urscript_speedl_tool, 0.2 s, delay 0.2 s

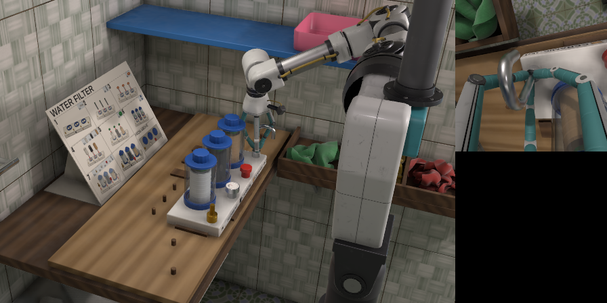R 127 839 1499, 7 98 18, -89 14 -44, 8, tips 0 -10 200, 11 4 198, -9 3 198. Base. Camera 1702, 2 50 87, 100 -5 0

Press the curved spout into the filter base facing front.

speedl(in_tool([-0.020, -0.018, -0.118, 0.00, 0.00, 0.00]), a=5)
rq_move(234)
set_thumb([0.000, -0.010, -0.003])
set_index([0.017, 0.005, 0.001])
set_middle([-0.007, 0.006, 0.001])
set_base([0.000, 0.000, 0.00])
